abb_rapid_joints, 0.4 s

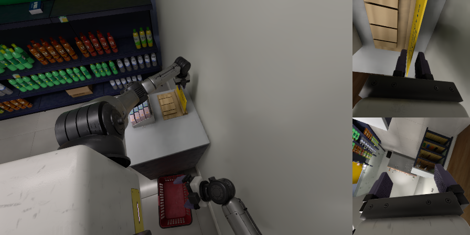R joints 58 12 -101 104 102 -68 64, 210 72 241, -71 19 -68, 18 -88 -44, 94. L joints 7 48 13 67 43 -90 65, 384 679 187, 0 0 -100, 100 1 0, 22. Torso joints 623. Base. Head 74 60. Camera 178 64 895, 13 48 -87, 96 -27 0
T_ROB_R: MoveAbsJ [57.8,11.9,-100.8,104.5,101.8,-68.3,63.7], vmax, fine, tool0;
T_ROB_R: g_MoveTo 94.0;
T_ROB_L: MoveAbsJ [7.1,47.9,13.4,66.9,43.2,-90.5,64.9], vmax, fine, tool0;
T_ROB_L: g_MoveTo 21.9;
Set_torso [622.6];
Set_base [0.0,0.0,0.0];
Set_head [74.5,60.3];

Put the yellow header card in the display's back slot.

T_ROB_L: MoveAbsJ [8.0,47.0,12.5,64.0,42.7,-88.5,63.6], vmax, fine, tool0;
T_ROB_L: g_MoveTo 16.9;
Set_base [-0.1,0.0,0.0];
